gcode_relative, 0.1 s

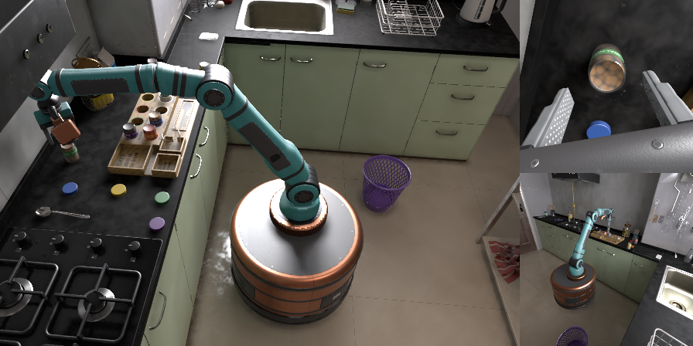R -121 866 933, 0 0 -100, 66 -75 0, 74. Base. Camera -1121 21 1953, 68 9 -73, 15 -99 2

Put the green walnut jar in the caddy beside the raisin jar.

G91 G1 X0.0 Y0.0 Z-16.4
